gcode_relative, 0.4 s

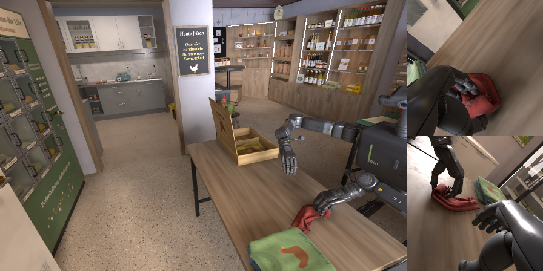R 500 -185 902, 12 29 -95, 35 88 31, 62, tips 15 8 124, 21 85 125, 4 85 125, -12 86 121, -28 88 109. L 477 29 820, 14 -7 -99, -90 41 -16, 32, tips 15 -23 124, 21 -70 125, 4 -71 125, -13 -68 122, -28 -71 110. Base. Camera 1169 528 1543, -23 -88 -42, -96 28 -6

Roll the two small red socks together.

T1 G91 G1 X0.0 Y0.0 Z0.0 A0.0 B0.0 C0.0 S62.1
T2 G91 G1 X-4.1 Y1.9 Z0.1 A0.4 B0.7 C-0.5 S22.8
T2 M100 (thumb) 0.0 -3.2 0.2
T2 M100 (index) 0.0 1.6 -0.2
T2 M100 (ring) 0.0 1.9 0.0
T2 M100 (little) -0.2 2.7 -0.5
